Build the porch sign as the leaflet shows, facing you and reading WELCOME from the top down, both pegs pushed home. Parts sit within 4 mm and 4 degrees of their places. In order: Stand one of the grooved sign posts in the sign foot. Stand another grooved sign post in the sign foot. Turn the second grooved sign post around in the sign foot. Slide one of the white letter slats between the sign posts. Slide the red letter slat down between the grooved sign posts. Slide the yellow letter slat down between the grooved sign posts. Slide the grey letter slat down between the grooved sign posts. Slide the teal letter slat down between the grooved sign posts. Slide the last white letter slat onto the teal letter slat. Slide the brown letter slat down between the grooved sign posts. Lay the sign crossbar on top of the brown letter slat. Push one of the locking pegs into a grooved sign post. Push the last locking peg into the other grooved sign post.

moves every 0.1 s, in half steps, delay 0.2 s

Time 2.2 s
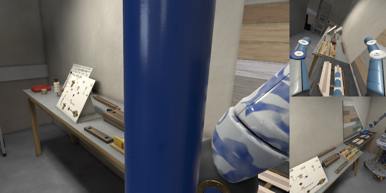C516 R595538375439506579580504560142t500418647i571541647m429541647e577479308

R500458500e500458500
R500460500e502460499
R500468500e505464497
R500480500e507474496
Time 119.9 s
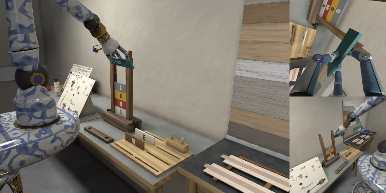C516 R470525531547576546557435549019t500495645i520513646m480513647e398449440

R456450582491500496500
R478466564493500496500
R495482543497500497500
R504494522499500498500
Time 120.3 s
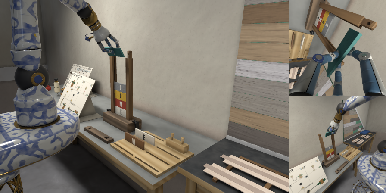C516 R459513549548578540557437553019t500495645i520513646m480513647e404449449

R505498509499500498500
hold
hold
hold
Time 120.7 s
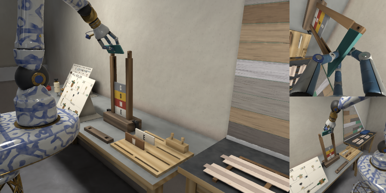C516 R459512553549578539557437554019t500495645i520513646m480513647e406449452

hold
hold
R511506510505502495500
R520514520508504492500
R523518523
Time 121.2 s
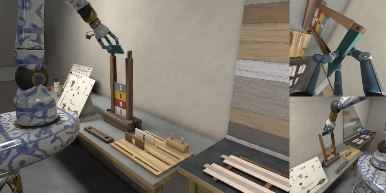C516 R460512554551576540556436552019t500495645i520513646m480513647e406450452

R522514519500500500500
R517510510497500503500
R514508505497500503500
R507508502497500505500
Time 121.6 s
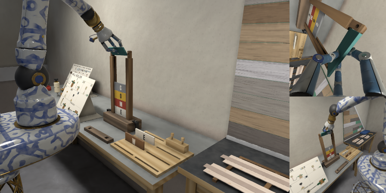C516 R464515558552576540556435551019t500495645i520512646m480513647e410451456

R502508501495500505500
R499504504494500508500
R498500507494500508500
R501500504497500511500
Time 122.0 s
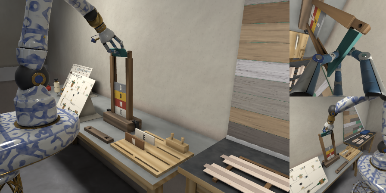C516 R465517558549579537558439553019t500495645i520512646m480513647e412451458

R504502501496502516500
R509500502489502522500
R512500505480500526500
R512500507477500529500
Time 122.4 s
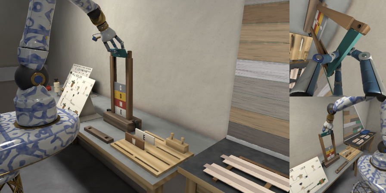C516 R465517559540586533565448556019t500495645i520512646m480513647e416453462

R512500507476500527500
R507500504484500517500
hold
hold
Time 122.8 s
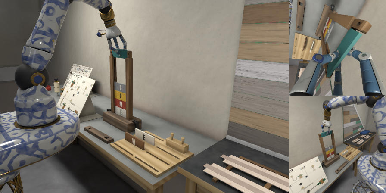C516 R467517560524595519572470562019t500495645i520512646m480513647e425458471

hold
hold
R502510501497500505500
R503522503492500510500
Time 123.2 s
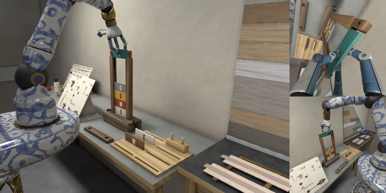C516 R467517560524595518572470562019t500495645i520512646m480513647e425458471

R508536506486500516500
R510550508484500519500
R508566506489500513500
R502580501494500508500
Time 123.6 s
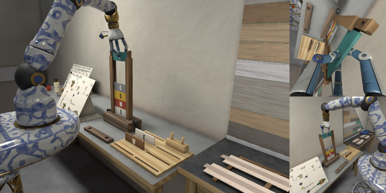C516 R468524560514599510575483564019t500495645i520513646m480513647e431463478

R499594498
R500600500
R500590500
R499572498
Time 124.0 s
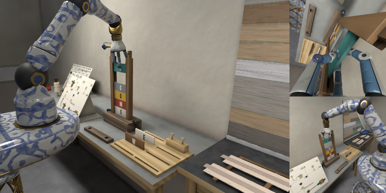C516 R468543561510599507575488565019t500495645i520513646m480513647e435467481

R499550498
R499532498
R500514500
hold
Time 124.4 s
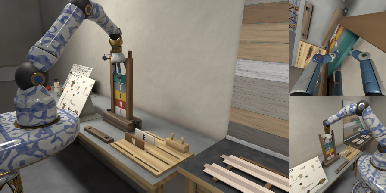C516 R468555561510599507575487565019t500495645i520513646m480513647e436469483

R500504500t500504498i500498501m500497500
Rt500506497i499497501m500495499
Rt500505497m500496499
Rt500502499i499498499m500497499
R502502501t500499500i500499498m500499500
R503502503t500499500i501499499m499500500
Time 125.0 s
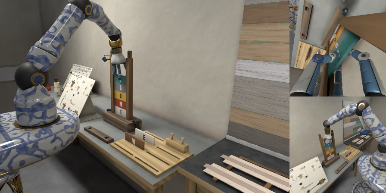C516 R468555561510599508575487565020t500495645i520514648m480515647e436468483

R503496503t500498500i502500499m498500500
R502480501t500498500i503500500m497500500
R500462500t500493500i506502500m494502500
R498456499t500483500i506502500m495502500
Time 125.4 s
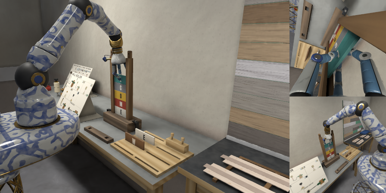C516 R468555561510599507575487565024t500492645i521514646m479515647e436469483

R494460493t500485501i504501500m497500500
R480472480t500491501i500499500m501498500
R465484470i498499500m503497500
R459492463i497498500m504497499
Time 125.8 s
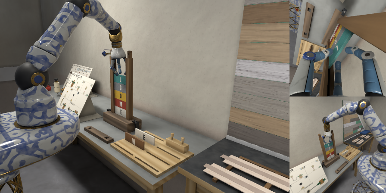C516 R467546559510599508575487565041t500476646i527515646m474516647e434466480

R462498460502500499500i496498500
R481502460511500495500m502499500
R499504457520498490500
R517506450531496483500i499499500
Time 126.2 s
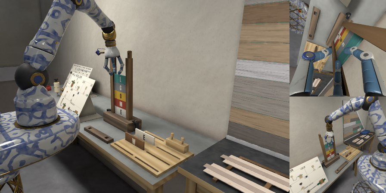C516 R460546552512599512575483564035t500475646i523513646m478513646e427459471

R530512444540496479500
R540516440543498474500
R547522437540498471500
R557534435537500467500
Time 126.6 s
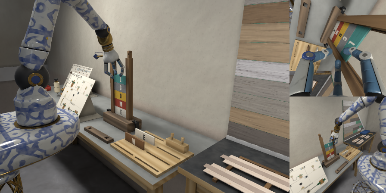C516 R466548541525589537569457558034t500475646i522512646m479513647e417452456

R565548433531504469500
R567564432514506475500
R568576436498506486500
R567586442481506499500
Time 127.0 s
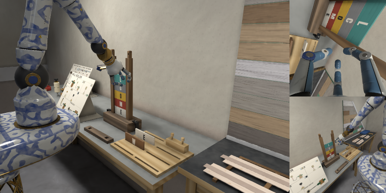C516 R479558528542573553558433546034t500475646i522512646m479513647e418451454

R564592445470506512500
R559594451463504523500
R555594452460502529500
R554594454461502533500
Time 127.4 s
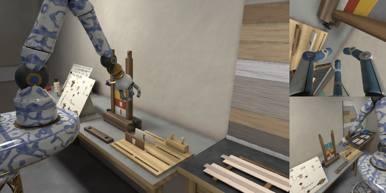C516 R492577517539584538564446555034t500475646i522512646m479513647e433458461

R551592457464502535500
R544588463468500534500
R535582468475498530500
R523564477484498519500
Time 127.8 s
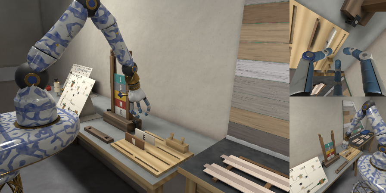C516 R502596507516598514573479565034t500475646i522512646m479513647e453471466

R511542489492500508500
R503520497497500503500
hold
R500500500
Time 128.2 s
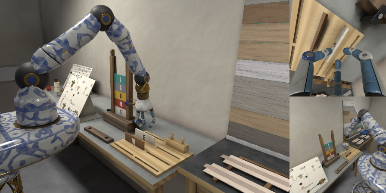C516 R505606504506600506574491567034t500475646i522512646m479513647e461480468

hold
hold
hold
R502518499
R503538497498500501500
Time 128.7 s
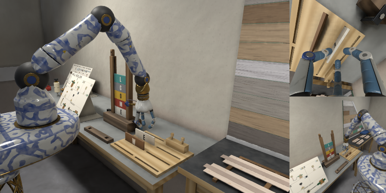C516 R505607504506600506574491567034t500475646i522512646m479513647e461480468

R501550496
R499550496
R497540495500502500500
R497530497
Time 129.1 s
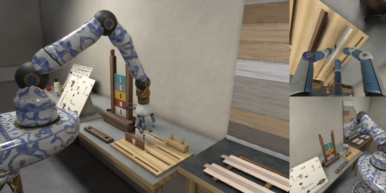C516 R505614503506600505574492567034t500475646i522512646m479513647e465486471

R498516499500500500500
hold
hold
hold
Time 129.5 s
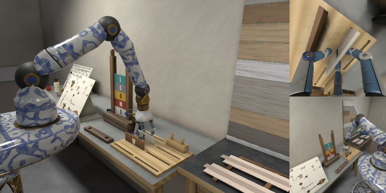C516 R504620503506600505574493566034t500475646i522512646m479513647e466489472

hold
Rt500512500i498499500m502499500
hold
Rt500513499
Rt500514497
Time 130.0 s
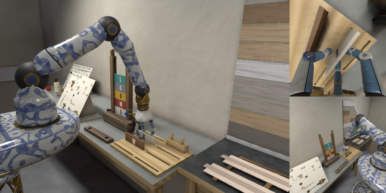C516 R504620503506600505574492566029t500481647i521512646m479512647e466489472

hold
Rt500512496m500499500
Rt500515493i499497500m500497499
Rt500516491i499494500m500494499
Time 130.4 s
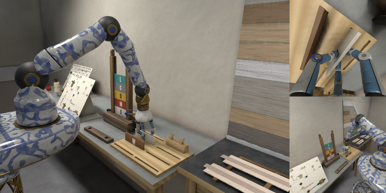C516 R504620502506600505574492566021t500493646i520513647m480514647e466489472

Rt500515490i498491499m500490498
Rt500514490i498487498m500486497
Ri497484496m501484496
hold
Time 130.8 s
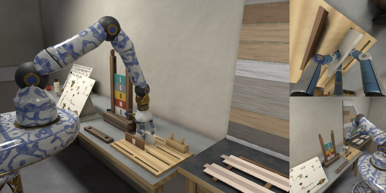C516 R504620503506600505574492567020t500497645i520515648m480515647e466489472

R500496500
R500482500
R500464500
R494444502503500495500
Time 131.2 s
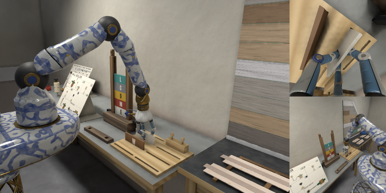C516 R504619503506600505574492567019t500495645i520513647m480513647e466488472

R489428507508498490500
R479406516515496477500
R470392520521496470500
R460386527526494466500
